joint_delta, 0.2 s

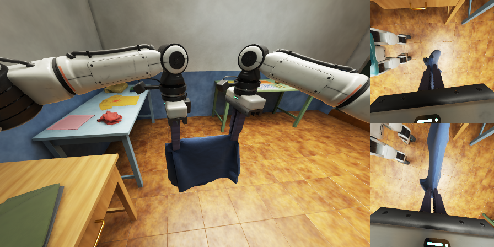R joints 102 31 -83 78 98 -105 -54, 525 -180 1103, -1 0 -100, 98 21 -1, 7. L joints 110 13 -92 78 108 -97 -12, 478 31 1103, 0 0 -100, 98 22 0, 7. Torso joints 396. Base. Head 0 32. Camera 160 0 1387, 85 0 -53, 0 -100 0

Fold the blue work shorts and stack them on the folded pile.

R500500500500500499501499 L500500500501500499500498 B566500500
